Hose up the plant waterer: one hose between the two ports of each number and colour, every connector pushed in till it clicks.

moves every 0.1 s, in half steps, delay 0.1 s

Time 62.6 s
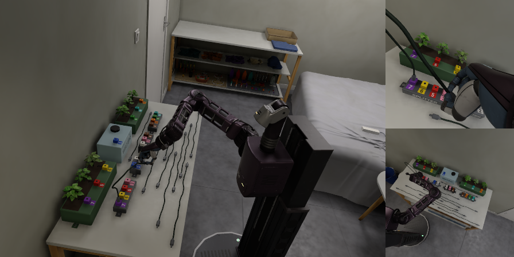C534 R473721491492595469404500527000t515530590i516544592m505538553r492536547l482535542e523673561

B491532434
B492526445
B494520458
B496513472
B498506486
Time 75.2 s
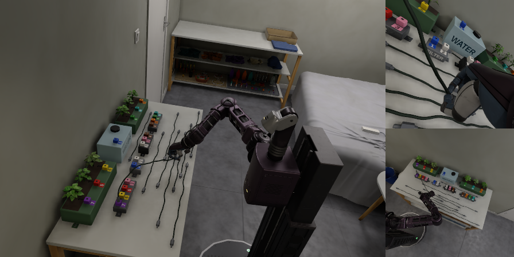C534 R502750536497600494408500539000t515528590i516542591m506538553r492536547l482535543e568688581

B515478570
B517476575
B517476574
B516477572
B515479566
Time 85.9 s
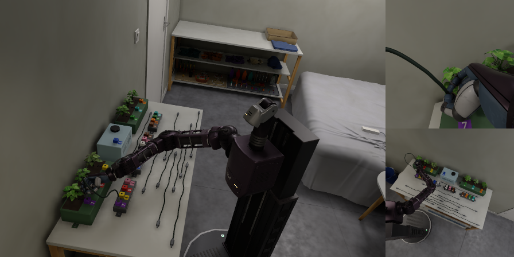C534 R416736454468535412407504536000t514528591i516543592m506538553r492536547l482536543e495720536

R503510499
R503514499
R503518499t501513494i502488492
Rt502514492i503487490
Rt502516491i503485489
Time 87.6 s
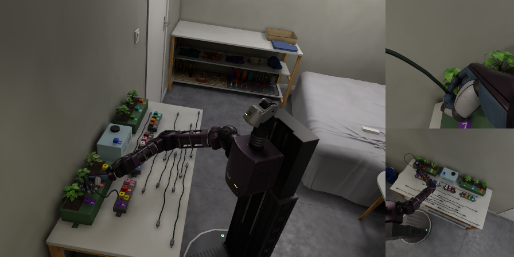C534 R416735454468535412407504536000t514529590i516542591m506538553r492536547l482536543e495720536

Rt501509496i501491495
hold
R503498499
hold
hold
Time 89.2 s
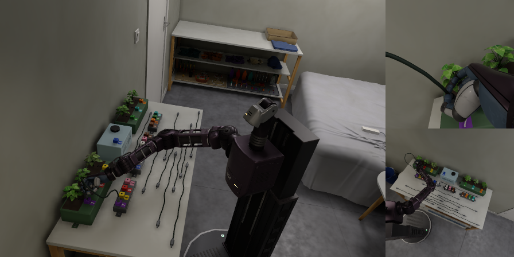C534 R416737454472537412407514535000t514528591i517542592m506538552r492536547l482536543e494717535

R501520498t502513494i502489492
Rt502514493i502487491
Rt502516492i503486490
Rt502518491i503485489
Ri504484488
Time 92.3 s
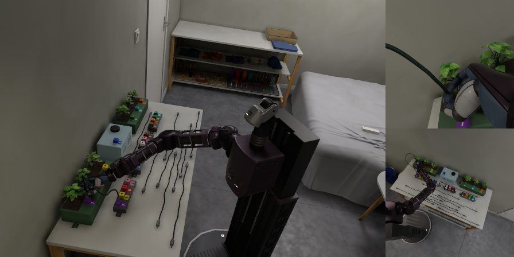C534 R417738455471534411407513535000t514528590i516542591m506538553r492536547l482536543e495719536

R497522497
R499524497
R499526497
hold
hold
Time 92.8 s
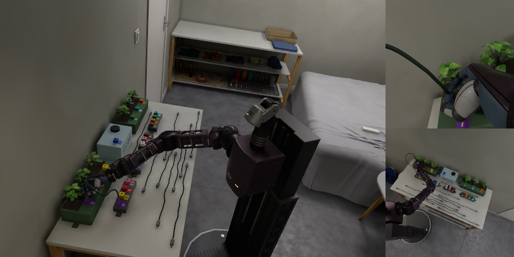C534 R416739454471534410407512535000t515528590i516542591m506538553r492536547l482536543e495720535

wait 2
R500526496
R500526494
R500526494
hold
R500528496
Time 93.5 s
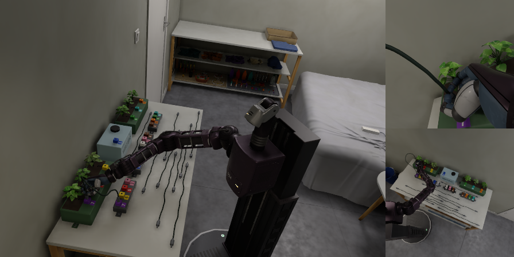C534 R416739454471534411407512535000t515528590i516542591m506538553r492536547l482536543e495720535

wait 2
R497526497
hold
R497528497
R497530497
R497532497
R497534497
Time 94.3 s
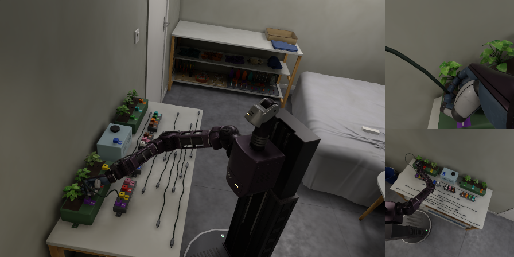C534 R416739454471534411407512535000t515528590i516542590m506538553r492536547l482536543e495720534

hold
hold
hold
R495536496
hold
R495538496
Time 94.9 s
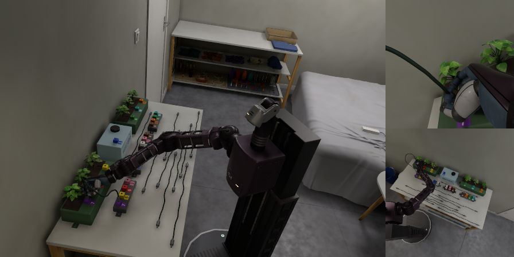C534 R416739454471534411407512535000t515528589i516541590m506538553r492536547l482536543e495720534

R493534495
hold
R493534495501500496500
hold
hold
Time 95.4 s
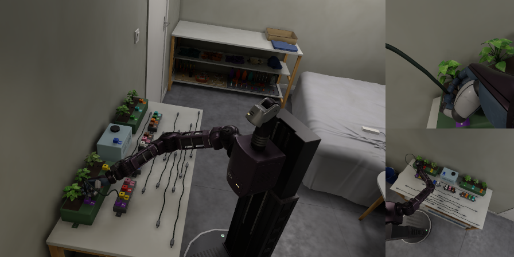C534 R416740454470534411407511536000t515527590i516541590m506538553r492536547l482536543e495721534

R497520497
R500506500
R502500501e497486514
R502494501e498488510
Re500494504
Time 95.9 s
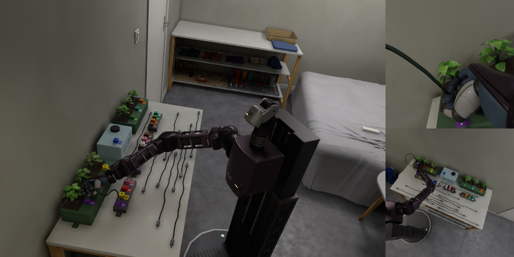C534 R416740454470535411408513536000t515527590i516541591m506538553r492536547l482536543e495720535

R503496499
hold
hold
R501502496
R500506496
R498510495
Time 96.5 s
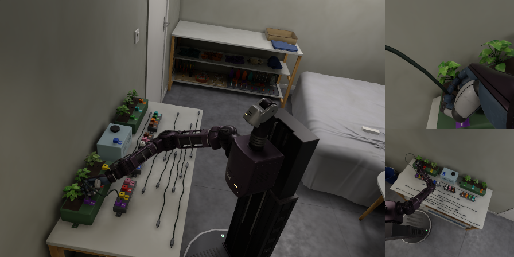C534 R416739454471535411407513536000t515527590i516541592m506538553r492536547l482536543e495719535

R498512495
R496516494
R496518494
R496520494
hold
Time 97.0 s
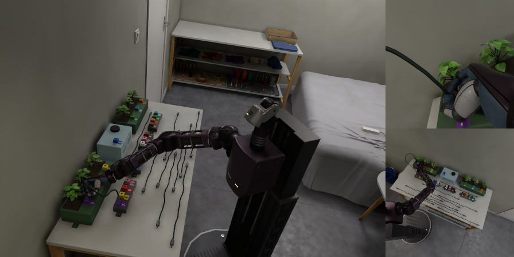C534 R416740454470534411407512536000t515527590i516541591m506538553r492536547l482536543e495720534

R496520494
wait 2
R500512496
R501504498
R503498499
R504494500
hold
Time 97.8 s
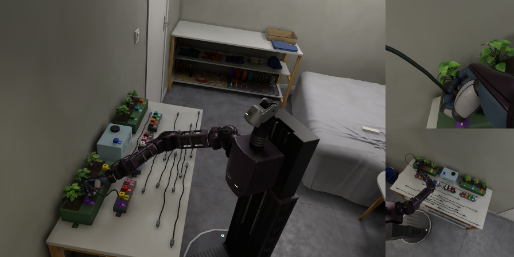C534 R416740454470535411407513536000t515527590i516541591m506538553r492536547l482536543e495720535

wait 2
Rt502517491i503487489
Rt501508496i501498495m500499504r500499501l501498502
Rt500498500i499511499m500499508r500498506l501498505
Rt500493500i498516500m500499505r500498507l501498506
Rt500491501i498516501m500500503
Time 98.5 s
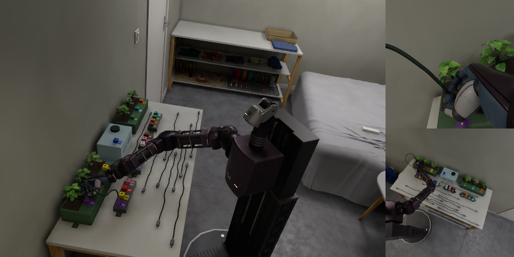C534 R417739454471535411407513535000t514528590i516544591m506537556r492535549l482534545e495720536

Ri498516502m500500502r500500503l500499503
Rt500498500i498514502
Ri498514502r500500501l500500501
R495502509i498514503m500500502
R497498520i498515503
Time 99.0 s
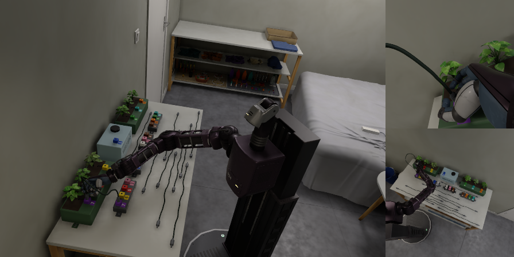C534 R418738454471535411407513535012t514521590i515553589m506536561r492534555l482532550e495720536

R502492533i498514503
R509484542
R522470554i500499500
R536456568i501492499e523464580
R544456569507498498500i501490499
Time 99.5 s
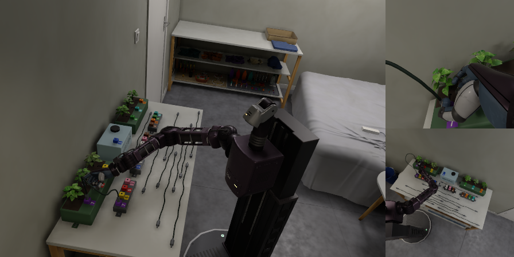C534 R419735463470535411408513536018t514521590i513568592m506536562r492534555l482533550e497717545

R547470555522494493500
R551486539531492491500
R556494532537490488500
R559496531536488490500
R561496532536486490500
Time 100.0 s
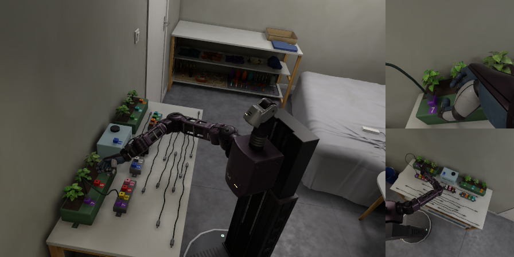C534 R430729476475549416407512535013t514521590i514558591m506536562r492534555l482533550e502706560

R564496533535486492500
R568496535535484492500
R571496538533482493500
R577496540533480493500
R581494534532478495500
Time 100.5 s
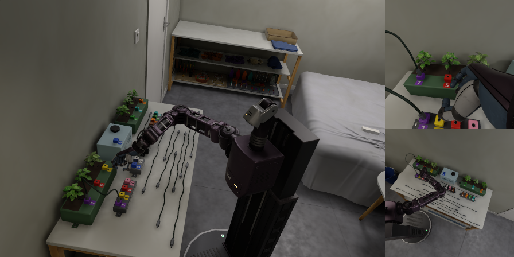C534 R446729485489573433404509527013t514521590i514558591m506536562r492534555l482533550e508699568

R588494521531476497500
R572496487526472499500e501484503
R538498440521468502500
R509498416516470502500
R498500422510476502500
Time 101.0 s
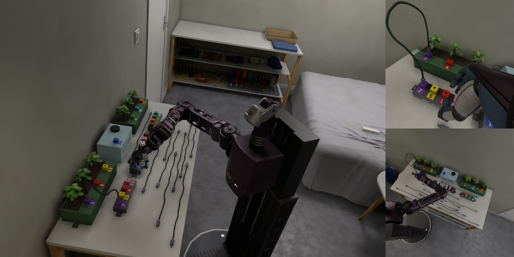C534 R466728487503589454400506505013t514521590i514558591m506536562r492534555l482533550e509695570

R498498450506484502500
R500498478502492501500
hold
hold
B500500499
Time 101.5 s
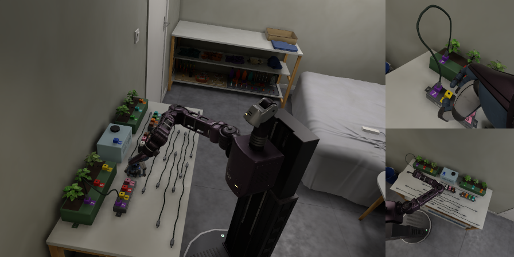C534 R465729476508591459400505493013t514521590i514558591m506536562r492534555l482533550e502696562

B499503492
B496507480
B493512464
B491516451
B490521439
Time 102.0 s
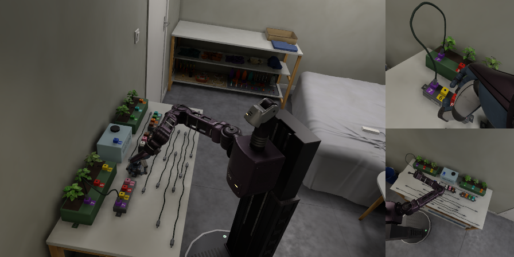C534 R467729482506591459400506498013t514521590i514558591m506536562r492534555l482533550e508696565

B489524431
B488525425
B488525424
B489525426
B489524431
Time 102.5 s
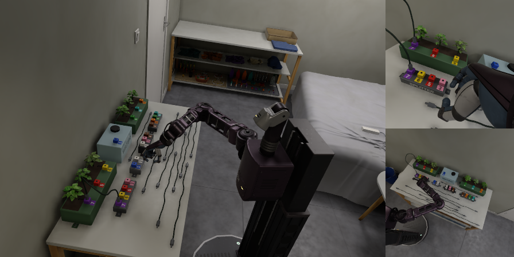C534 R480729505495591459403505523013t514521590i514558591m506536562r492534555l482533550e540696575

B490521439
B491517450
B494512463
B496508476
hold
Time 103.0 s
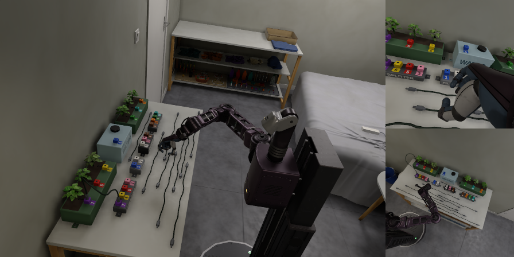C534 R494729520487591461409505541013t514521590i514558591m506536562r492534555l482533550e568696577

hold
hold
hold
hold
R489514483499492502500
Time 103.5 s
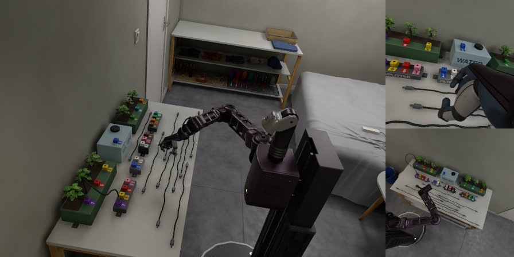C534 R495729522486591461410505544013t514521590i514558591m506536562r492534555l482533550e570696577

R476534469499484504500
R460556453498474506500
R453568443497470507500
R455580444497468507500
R465584452497472507500
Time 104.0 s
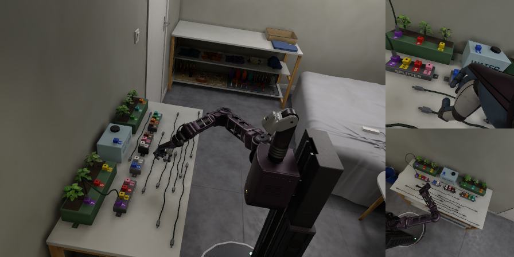C534 R488738514490590458404503529013t514521590i514558591m506536562r492534555l482533550e564701574

R490576477498482506500
R515560501
R526540516
R523526513
hold
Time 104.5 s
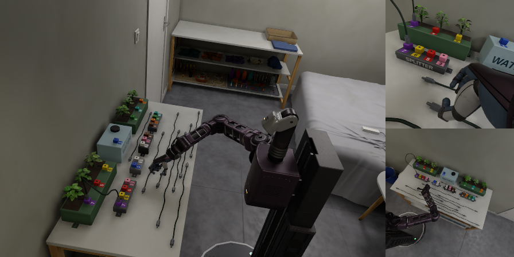C534 R487755510493589455401500516013t514521590i514558591m506536562r492534555l482533550e563710571

R504504501
hold
hold
hold
R501520492e495504496
R499542487502502501500
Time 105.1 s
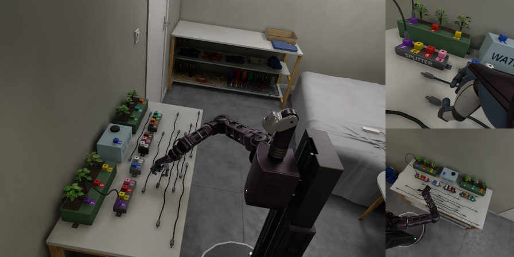C534 R488757511493589455401500516013t514521590i514558591m506536562r492534555l482533550e564710572

R498554489
R500550494
R501540496
R501526496
R501512498
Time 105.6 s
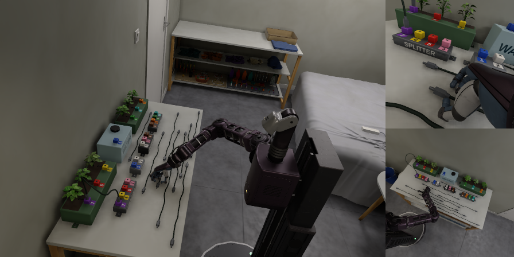C534 R488768509492589456401500517013t514521590i514558591m506536562r492534555l482533550e563716570

R501504498
Rt499499500i500498500
Rt500505499i501493498m500500498r500500499l500500498
Rt500511496i502487494m500500497r500500497
Rt501516494i503485492
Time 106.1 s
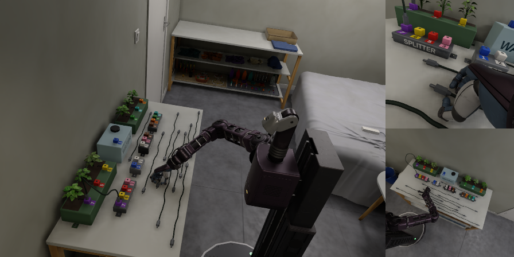C534 R488770509492589456401500517010t515523590i515554590m506536561r492534555l482533549e563717569

Rt501514495i502488495m500500497l501500498
Rt501508498i501493499m500500497r500500498
Rt501503499i500497501r500500498l501500498
R501488498t500502499m500500497r500500498l500500498
R501472498t501504498i501495499r500500498
